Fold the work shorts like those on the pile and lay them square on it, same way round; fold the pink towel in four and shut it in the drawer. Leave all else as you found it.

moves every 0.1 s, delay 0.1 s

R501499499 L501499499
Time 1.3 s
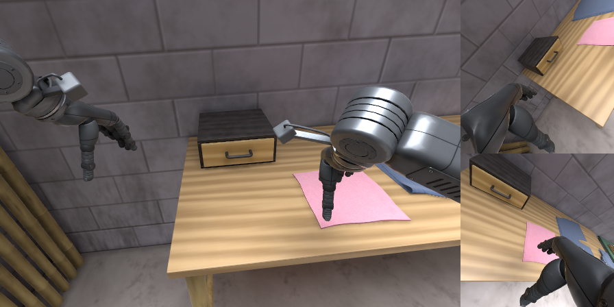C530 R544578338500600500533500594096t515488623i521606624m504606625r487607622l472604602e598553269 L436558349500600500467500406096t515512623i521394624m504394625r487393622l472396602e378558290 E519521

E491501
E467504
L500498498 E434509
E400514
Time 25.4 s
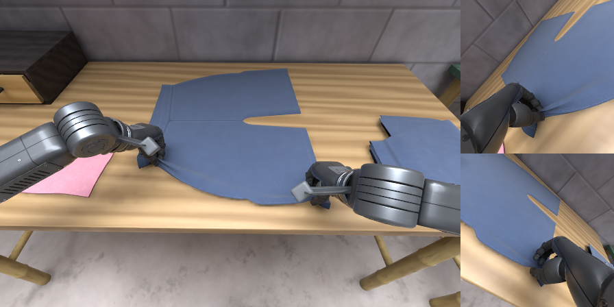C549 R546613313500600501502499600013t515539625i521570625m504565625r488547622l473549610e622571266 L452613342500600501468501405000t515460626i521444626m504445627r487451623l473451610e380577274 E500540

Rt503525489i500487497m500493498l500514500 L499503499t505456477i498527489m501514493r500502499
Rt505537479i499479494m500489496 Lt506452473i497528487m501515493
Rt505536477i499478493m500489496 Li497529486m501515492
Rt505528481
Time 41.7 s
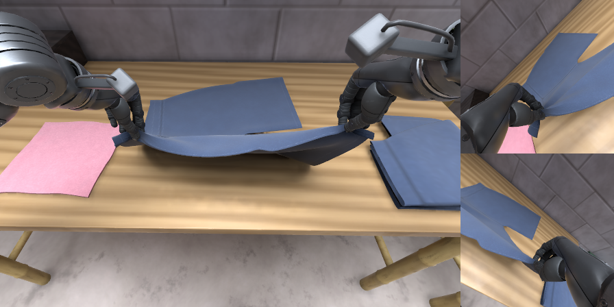C550 R546560314500600500502500600000t516555619i520567625m503561624r487561621l473563610e618542274 L451579333500600500481500402000t517459626i522445627m509447626r487453622l473451610e380563279 E500540

R500485523500499500500 L499492509500496500500
R499485525500498500500 L500492510500496500500
R498487527 L499493510500495500500
R498489527501499500500 L499494509500495500500
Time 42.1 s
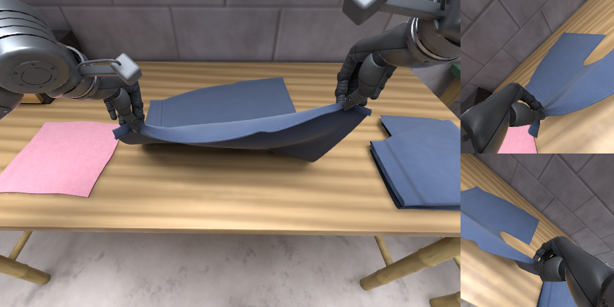C550 R546555324500600499500501600000t516555619i520567625m503561624r487561621l473563610e614540277 L451576337500600500486500401000t517459626i522445627m509447626r487453622l473451610e383561281 E500540

R498493527501499500500 L499494509500494500500
R499496526501499500500 L500495508501494500500e506494506
R499499521 L500497506501494500500
R499500515 L499497504500495500500
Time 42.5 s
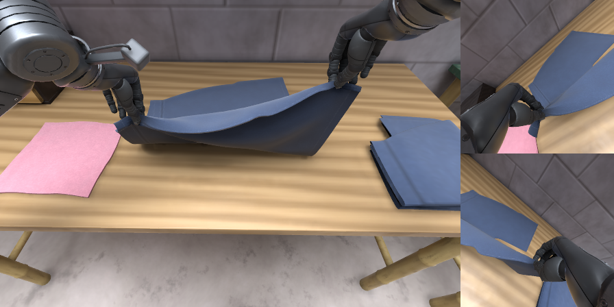C549 R546554335500600500499500600000t516555619i520567625m503561624r487561621l473563610e611540281 L451575340500600500494500400000t517459626i522445627m509447626r487453622l473451610e385560284 E500540

R499500508 L499498502500497500500
L500498500
hold
hold
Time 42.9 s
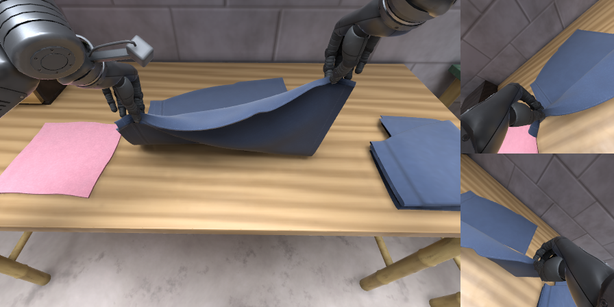C549 R545554337500600500499500600000t516555619i520567625m503561624r487561621l473563610e610541282 L451575341500600500497500400000t517459626i522445627m509447626r487453622l473451610e385560284 E500540

hold
hold
hold
hold
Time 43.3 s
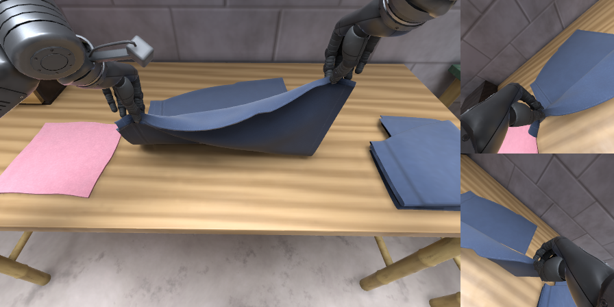C549 R546554337500600500499500600000t516555619i520567625m503561624r487561621l473563610e610541282 L451575341500600500497500400000t517459626i522445627m509447626r487453622l473451610e385560284 E500540

hold
B504500500
B514501500
B528502500
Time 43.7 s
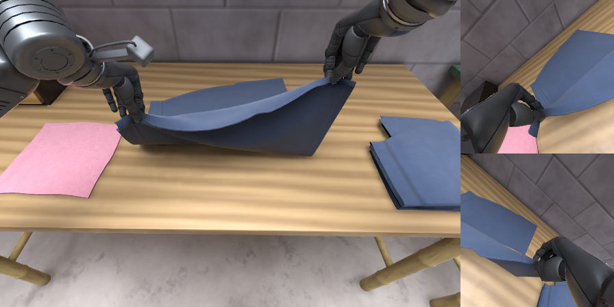C549 R546554338500600501499499600000t516555619i520567625m503561624r487561621l473563610e610541283 L451575342500600501497501400000t517459626i522445627m509447626r487453622l473451610e385560286 E500540

B541503499
R499502505499499500500 B549503499
B553504499
B552504499
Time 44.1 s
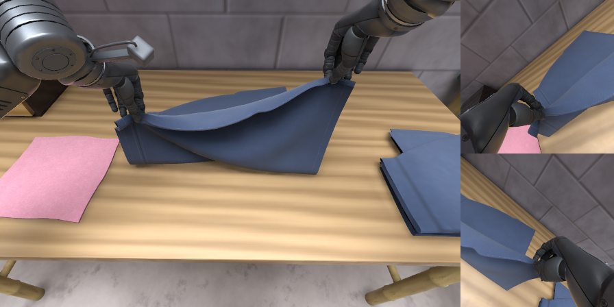C549 R545554337500600500498500600000t516555619i520567625m503561624r487561621l473563610e610541282 L451575341500600500497500400000t517459626i522445627m509447626r487453622l473451610e386560284 E500540

B545503499
B536502500
B523501500
hold
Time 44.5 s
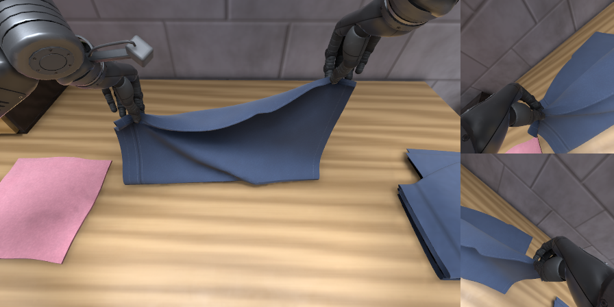C550 R546554336500600500498500600000t516555619i520567625m503561624r487561621l473563610e610540280 L451575340500600500497500400000t517459626i522445627m509447626r487453622l473451610e385559283 E500540

hold
hold
hold
hold
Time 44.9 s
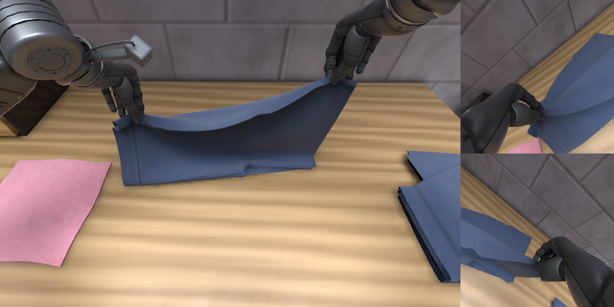C549 R546554337500600500498500600000t516555619i520567625m503561624r487561621l473563610e610541282 L451575341500600500497500400000t517459626i522445627m509447626r487453622l473451610e385560285 E500540

hold
hold
hold
hold
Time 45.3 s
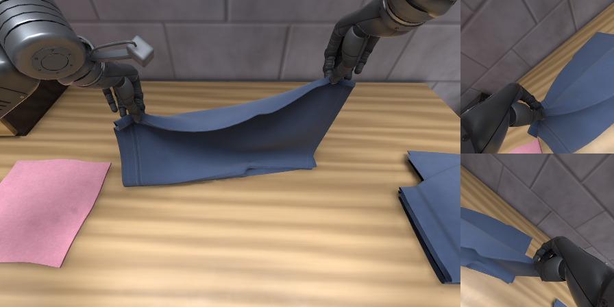C549 R545554337500600500498500600000t516555619i520567625m503561624r487561621l473563610e610541282 L451575341500600500497500400000t517459626i522445627m509447626r487453622l473451610e385560284 E500540

hold
hold
hold
hold
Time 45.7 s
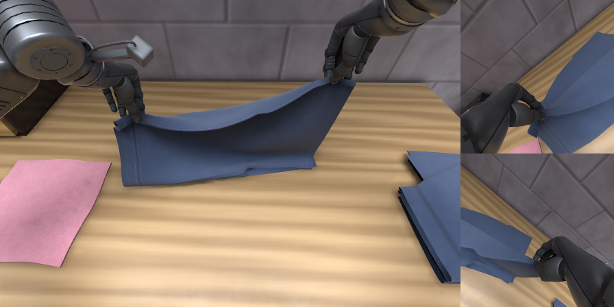C549 R546554337500600500498500600000t516555619i520567625m503561624r487561621l473563610e610541282 L451575341500600500497500400000t517459626i522445627m509447626r487453622l473451610e385560284 E500540

hold
hold
hold
hold
hold
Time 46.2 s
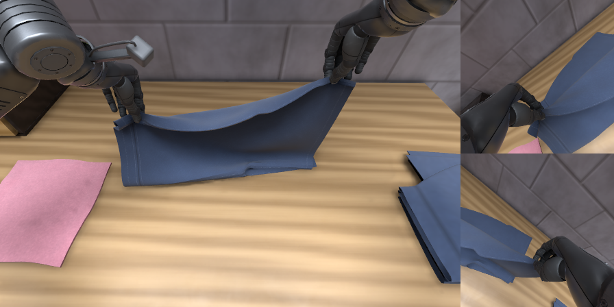C549 R545554337500600500498500600000t516555619i520567625m503561624r487561621l473563610e610541282 L451575341500600500497500400000t517459626i522445627m509446627r487453622l473451610e385560284 E500540

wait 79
R498502515499500500500 L499503506498498500500
R496506530497500500500 L498507513495495500500
R496511539496499500500 L498511517493495500500
R497513538496499500500 L498512518493495500500
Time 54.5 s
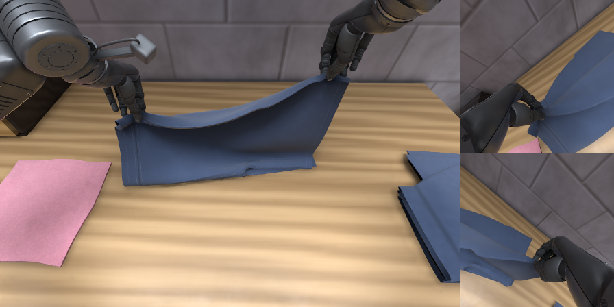C549 R545556345500600497498503600000t516555619i520567625m503561624r487561621l473563610e605542286 L450577345500600495501495400000t517459626i522445627m509446627r487453622l473451610e388560287 E500540

R498514536497500500500 L498512516494495500500
R497516534497500500500 L498512515495495500500
R498519533497500500500 L499513515494496500500
R497521533497499500500 L499515515494496500500
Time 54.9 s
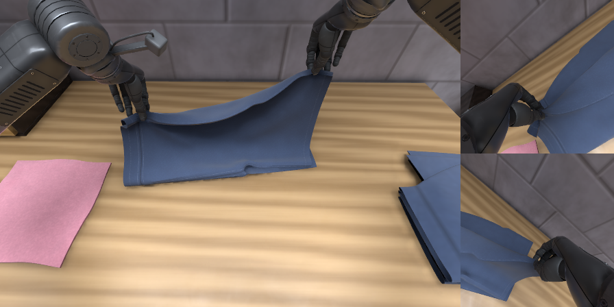C549 R544563359500600491497509600000t516555619i520567625m503561624r487561621l473563610e598544292 L450583351501599487508487401000t517458626i522445627m509446627r487453622l473451610e393562290 E500540

R498524532497499500500e481505512 L499516514494495499500
R498527530497499500500 L499517513494495499500
R499527527497500500500 L499517512494495499500
R498529525497500500500 L499517512494496499500
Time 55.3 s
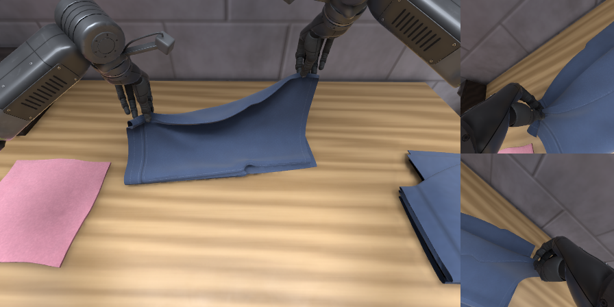C550 R543573372500599485496515599000t516555619i520567625m503561624r487561621l473563610e590546296 L450589356503597477514477404000t517458626i522445627m509446627r487453622l473451610e397563293 E500540

R498531523498500499500 L498517511495496499500
R499533522497500499500 L499518510494495499500
R499533520497500500500 L499517508494495499500
R499533517497499500500 L500516507494495499500
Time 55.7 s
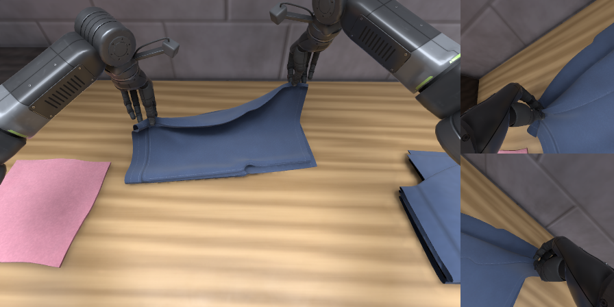C550 R543586382501598480496520598000t516555619i520567625m503561624r487561621l473563610e581551301 L449597361506595469519468407000t517458626i522445627m509446627r487453622l473451610e402565295 E500540

R499532514497499500500 L499515506495496499500
R499530511497500500500 L499514505494496498500e510501505
R499527509497500500500 L499513504494495498500e510500504
R500523506497500499500 L500510503494495498500
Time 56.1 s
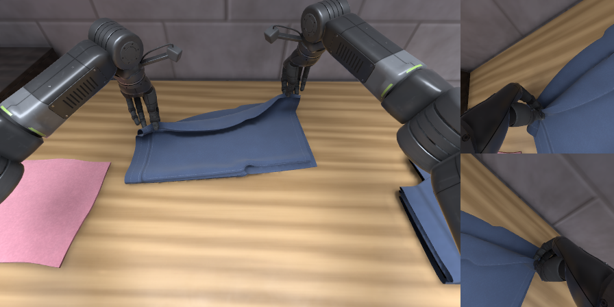C550 R542599387501597475495525597000t516555619i520567625m503561624r487561621l473563610e571555303 L449603363511592461524460412000t517458626i522445627m509446627r487453622l473451610e405566297 E500540

R500518504497499499500 L500509501495496498500
R500514502497499500500 L499507501495496498500
R499507500498500500500 L500503500497497499500
hold
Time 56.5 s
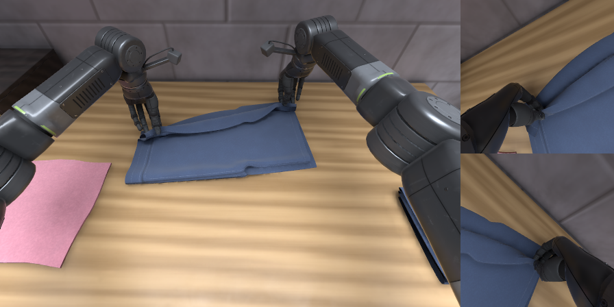C550 R542607390501596470494530595000t516555619i520567625m503561624r487561621l473563610e563556305 L449608364515588455528453417000t517458626i522445627m509446627r487453622l473451610e408567298 E500540

R501499498
hold
hold
hold
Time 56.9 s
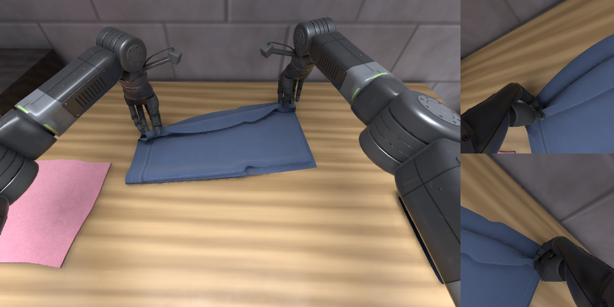C550 R542607390502595470495530595000t516555619i520567625m503561624r487561621l473563610e562556305 L449608364515588455529453417000t517458626i522445627m509446627r487453622l473451610e408567298 E500540

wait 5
L501499499499500500500
hold
hold
hold
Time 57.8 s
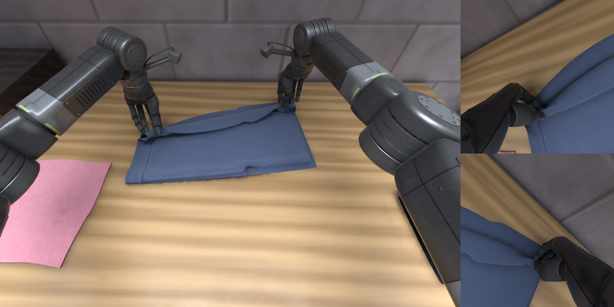C549 R542607390502595470495530595000t516555619i520567625m503561624r487561621l473563610e562556305 L449608364516588454529452417000t517458626i522445627m509446627r487453622l473451610e409567298 E500540

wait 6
L500498499i497527487m496515492
R500498498t503514491i500486496m501497498r500504501l499504501 Lt503464482i498520491m496509495r499493501l498494501
Rt500485503i500502500m501511501r500513501l500511501 Lt499496496i500495500m496491499r499482502l496480503
R500497497t499460506i500516501m501517501r500518501l500520500 L500498499t498528499i500478500m497473499r499469502l498470501
Rt499453505i500519501m501522501 L500497499t499534499i500468499m498470499r500472500l500471499
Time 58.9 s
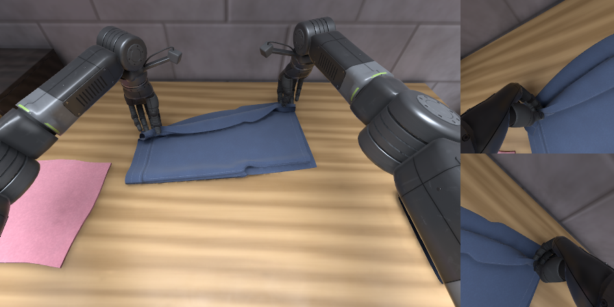C550 R542607390502595470495530595014t516541622i521570625m504570625r487573622l472575611e562556305 L449607364516588454529452417008t516460624i521438627m505436626r486436624l469432612e409567298 E500540

Rm500516500r500512499l501510499 Lt499536499i500475497r502483498l503481497
R501498498t500485499r500508499l500506499 L501497499t500516499i500488498r501490498l502490498
Li500499499r501494499l502496499
L500497499
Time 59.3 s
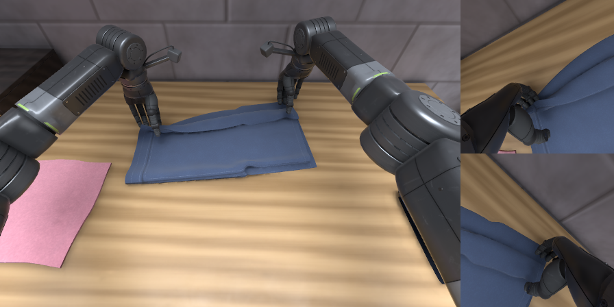C550 R542606390502595470495530595063t515508624i521586626m504586625r487585622l472587609e563556305 L449607364516588454529452417064t515493624i521414625m504414625r487416622l472412609e409567299 E500540

R500498498l500501500 Lt500499500
L500497498
hold
R501498497
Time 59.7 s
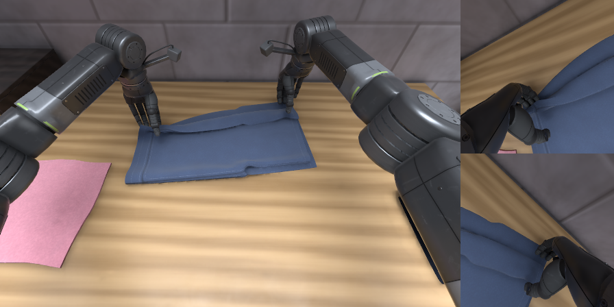C550 R542606390502595470495530595063t515508624i521586626m504586625r487586621l472588609e562556305 L449606364516588454529452417063t515492624i521415625m504414625r488414622l472412609e409567298 E500540

hold
hold
hold
R500499498
hold
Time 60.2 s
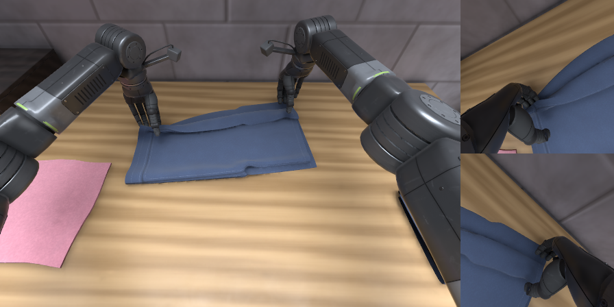C550 R542606390502595470495530595063t515507624i521586626m504586625r487586621l472588609e563556305 L449606364516588454529452417063t515492624i521415625m504414625r488414622l472412609e409567298 E500540

L501498499
hold
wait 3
R500497497503499500500 L503497499504501501500
R498495495505499501500 L506495500507501502500
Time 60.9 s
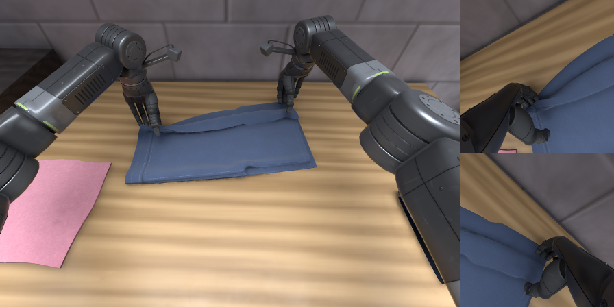C550 R542606390502596471495529596063t515507624i521586626m504586625r487586621l472588609e564556304 L450606364515588456528453416063t515492624i521415625m504414625r488414622l472412609e409567298 E500540

R498495494508499501500 L508494500510501503500
R497495493509499501500 L509494500511501503500
R497496492510499501500e529505493 L510496500512501504500
R496496492510499502500 L511496500513501504500
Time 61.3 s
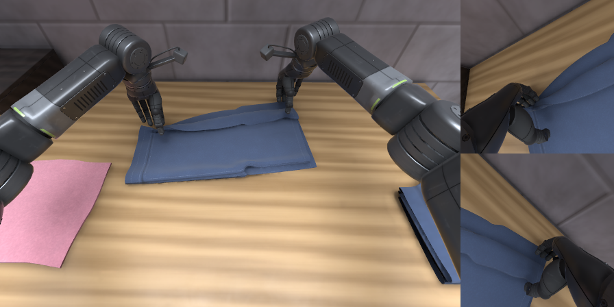C549 R540605388501599483493517598063t515507624i521586626m504586625r487586621l472588609e577559302 L453604365510595469529467410063t515492624i521415625m504414625r488414622l472412609e406568297 E500540

R496497492511499502500 L512497501515502504500
R495498491512499502500 L512498500516502505500
R495500491513499501500 L513499500516502505500
R495501491513499501500 L514499499516502505500
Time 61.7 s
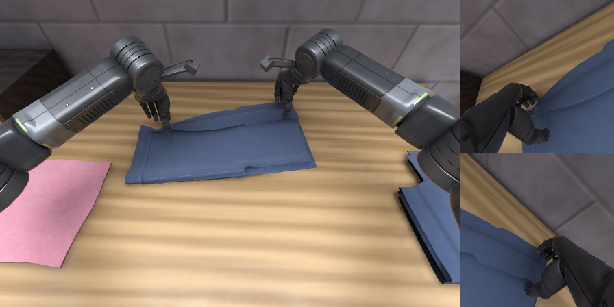C549 R538604386500600500491500600063t515507624i521586626m504586625r487586621l472588609e587562297 L457604367504599490528489405063t515492624i521415625m504414625r488414622l472412609e404570296 E500540

R495501490513498502500 L513501499516502505500
R495502490513498502500 L513503499516502504500e498506498
R496503491512499502500 L512503499516502504500e499506498
R496504491511499501500 L512503498515502504500e501507499
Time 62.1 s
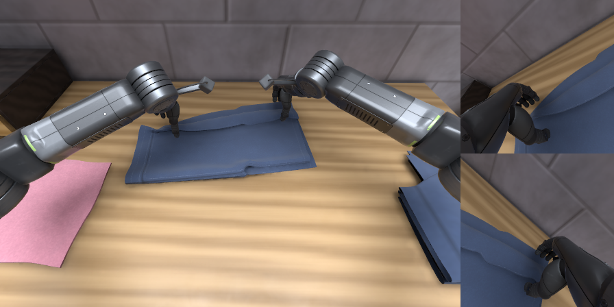C550 R536605383498598518490482598063t515507624i521586626m504586625r487586621l472588609e595567293 L462605368498599513525513404063t515492624i521415625m504414625r488414622l472412609e403572295 E500540

R496504492510499501500 L511504498513501504500e503508499
R496506492509499501500 L510506498512501503500
R497505494508499501500 L509506498510501503500
R497505494507499501500 L507505498508501503500
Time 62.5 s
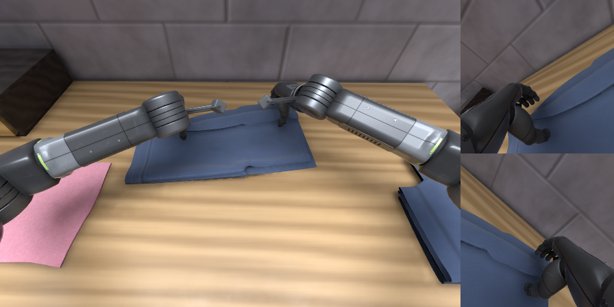C549 R535607381496595531489469594063t515507624i521586626m504586625r487586621l472588609e599571289 L466607368493595529522530407063t515492624i521415625m504414625r488414622l472412609e404576294 E500540

L504503499505501502500
hold
hold
hold
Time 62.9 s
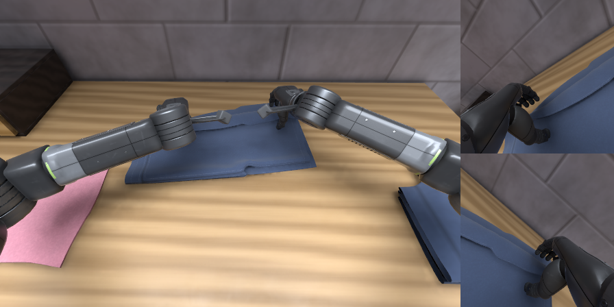C549 R534608381495594534488466593063t515508624i521586626m504586625r487586621l472588609e599573289 L467608368492594533521534408063t515492624i521415625m504414625r488414622l472412609e405577294 E500540

hold
R499501504 L499500502
R499502509 L498502506
R498503512 L497502509
R498501513 L497501511
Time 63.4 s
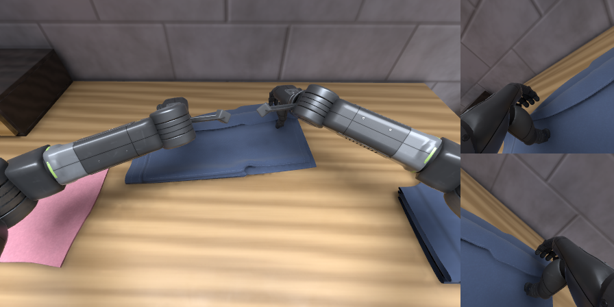C549 R534609384495594534488466593064t515507624i521586626m504586625r487586621l472588609e597573290 L466609370492594533521534408063t515492624i521415625m504414625r488414622l472412609e405577294 E500540

R498500513t500501501 L497499512
R498500514t500502501e490497507 L497499512
R498501514e490497507 L496499512
R498501514t500503500 L496499512
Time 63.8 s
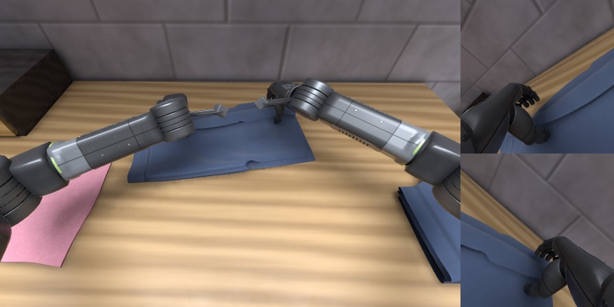C549 R533609389495594533488466593064t515507625i521586626m504586625r487586621l472588609e593572293 L465609375492594533521534408063t515493624i521415625m504414625r488414622l472412609e406576295 E500540

R497500513 L496497512
R498500513 L496497511
R498498513t500502500 L496497511e503495503
R498497513 L496497511
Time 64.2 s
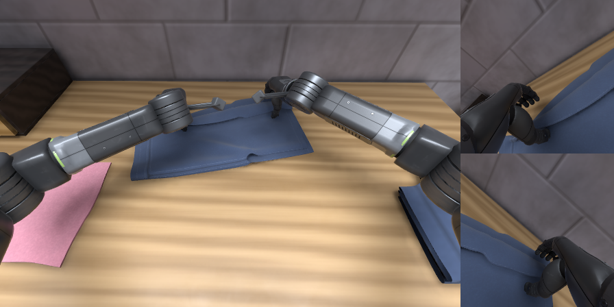C550 R532609395495594533488467594063t515508624i521586626m504586625r487586621l472588609e589571295 L464609380492594533521534408063t515492624i521415625m504414625r488414622l472412609e407575296 E500540

R497497513 L497495512
R497497513 L497496511
R498496512 L497496511
R499495511t499500500 L496497510
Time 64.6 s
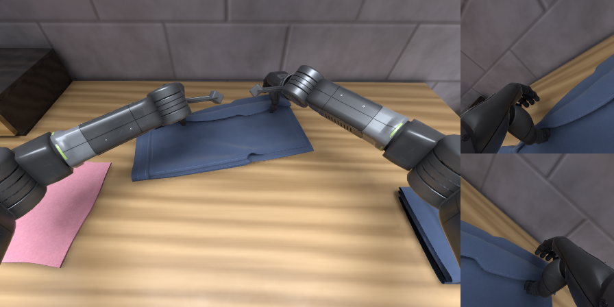C550 R531608400496594533488466593061t515509624i521586626m504586625r487586621l472588609e584570297 L463608385492594533521534408063t515492624i521415625m504414625r488414622l472412609e409574297 E500540

R498496507t500499500 L497497507
hold
hold
hold
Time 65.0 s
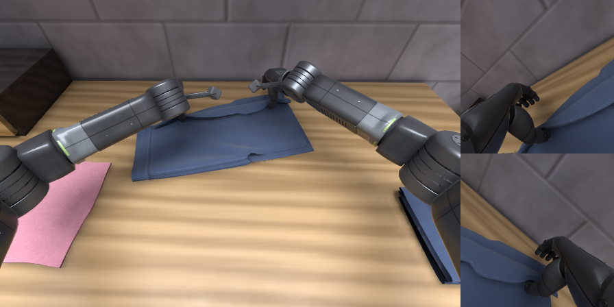C550 R531607402495594534488466593062t515509624i521586626m504586625r487586621l472588609e582569298 L462607387492594533521534408063t515492624i521415625m504414625r488414622l472412609e409574297 E500540

R501499499
hold
R500498499 L500498499
R500495500 L500496499
R500492500 L500493500
R500491501 L499492501
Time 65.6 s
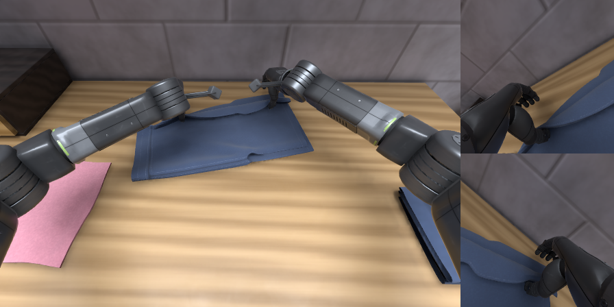C550 R531606403496594534488466593062t515509624i521586626m504586625r487586621l472588609e582569298 L462606387492594533521534408063t515492624i521415625m504414625r488414622l472412609e409573297 E500540

R500492502 L499492502
R499493503 L499493503
R499493503 L499494503
R499493504 L499495503
